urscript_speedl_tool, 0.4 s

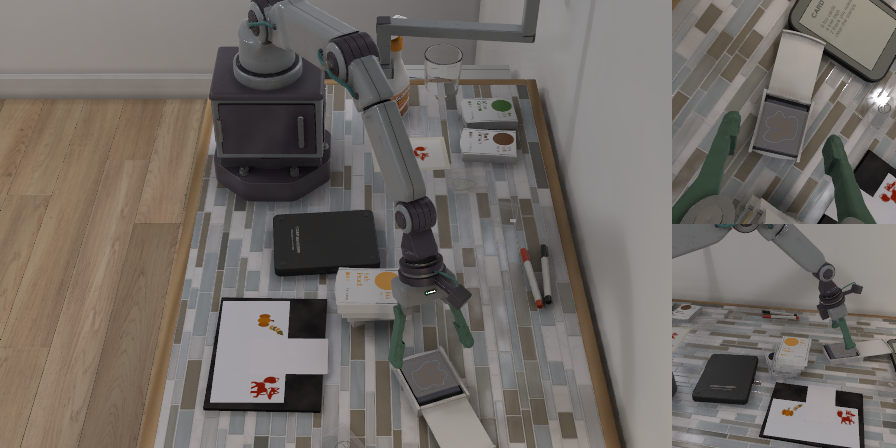R 128 1151 1015, 12 94 -33, -94 0 -35, 100. Camera 1229, -1 66 75, 100 1 0

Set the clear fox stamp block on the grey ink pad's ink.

speedl(in_tool([0.012, 0.000, -0.106, 0.00, 0.00, 0.00]), a=5)
rq_move(0)
